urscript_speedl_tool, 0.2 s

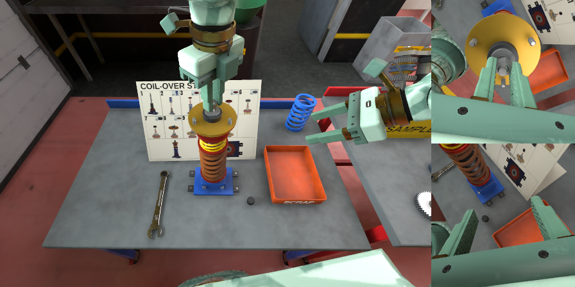R 233 331 298, -64 71 31, 42 -1 91, 70. L -6 267 311, -1 100 0, 70 0 71, 18. Base. Head -10 53. Camera 645, 0 80 60, 100 0 0

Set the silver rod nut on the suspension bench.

speedl(in_tool([0.000, 0.000, 0.000, 0.00, 0.00, 0.00]), a=5) # right
rq_move(93) # right
speedl(in_tool([0.005, 0.000, 0.004, 0.00, 0.00, 0.00]), a=5) # left
rq_move(254) # left
set_base([0.000, 0.000, 0.00])
set_head([0.00, 0.00])
